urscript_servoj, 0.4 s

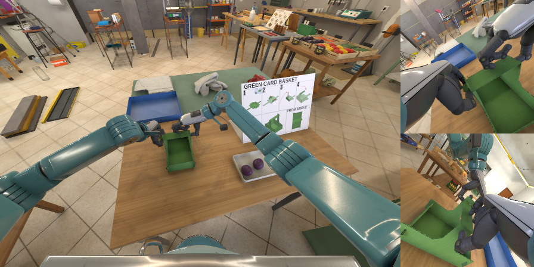R joints 61 2 -44 56 87 -72 -66, 524 71 949, -3 34 -94, -10 94 34, 29, tips 16 16 107, 16 77 108, 6 43 75. L joints 48 44 -54 118 29 -78 77, 503 165 939, 6 -26 -96, -98 -21 0, 7, tips 17 -31 106, 18 -63 108, 6 -44 75. Torso joints 335. Base. Head 0 48. Camera 137 0 1389, 67 0 -74, 0 -100 0
servoj([1.0617, 0.0417, -0.7678, 0.9816, 1.5208, -1.2638, -1.1589]) # right
rq_move(177) # right
set_thumb([0.016, 0.016, 0.107]) # right
set_index([0.016, 0.077, 0.108]) # right
set_middle([0.006, 0.043, 0.075]) # right
servoj([0.8416, 0.7651, -0.9454, 2.0576, 0.5076, -1.3639, 1.3414]) # left
rq_move(236) # left
set_thumb([0.017, -0.031, 0.106]) # left
set_index([0.018, -0.063, 0.108]) # left
set_middle([0.006, -0.044, 0.075]) # left
set_torso([0.335])
set_base([0.000, 0.000, 0.0000])
set_head([0.0015, 0.8393])

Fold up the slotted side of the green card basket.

servoj([1.0206, 0.1926, -0.7748, 1.2673, 1.4885, -1.2437, -0.9727]) # right
rq_move(181) # right
set_thumb([0.016, 0.016, 0.106]) # right
set_middle([0.006, 0.044, 0.074]) # right
servoj([0.8100, 0.9061, -0.8844, 2.1168, 0.5961, -1.3063, 1.3060]) # left
rq_move(238) # left
set_thumb([0.020, -0.031, 0.107]) # left
set_index([0.017, -0.062, 0.108]) # left
set_middle([0.005, -0.044, 0.074]) # left
set_torso([0.336])
set_base([0.000, 0.000, -0.0001])
set_head([0.0010, 0.8372])
